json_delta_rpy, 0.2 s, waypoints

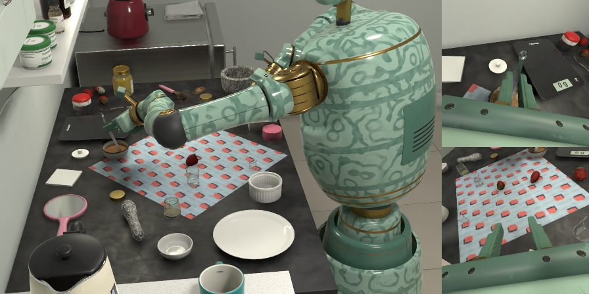R 432 32 106, 22 80 -56, 97 -26 0, 44. L 680 377 95, 84 21 -50, 24 -97 -1, 11. Base. Camera -746 1470 1016, 58 -65 -49, -76 -65 -3

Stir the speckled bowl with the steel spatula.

{"right": {"position": {"x": 0.1, "y": -0.1, "z": -0.1}}, "left": {"position": {"x": 17.8, "y": -5.1, "z": 0.2}, "grip": 0.06}}
